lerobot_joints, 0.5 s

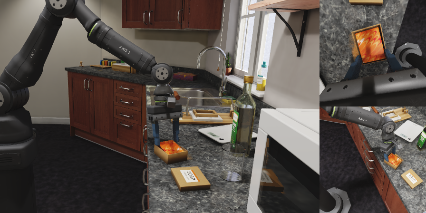R joints 24 41 78 -13 53 59, 571 -285 49, 5 -22 -97, -97 -24 0, 63. Camera 324 -1088 387, 25 93 -25, 97 -25 4
{"j1.pos": 23.6, "j2.pos": 41.2, "j3.pos": 78.1, "j4.pos": -13.1, "j5.pos": 53.3, "j6.pos": 59.5, "grip.pos": 58}

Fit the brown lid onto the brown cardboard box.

{"j1.pos": 23.7, "j2.pos": 40.3, "j3.pos": 77.3, "j4.pos": -12.9, "j5.pos": 54.9, "j6.pos": 59.1, "grip.pos": 65}
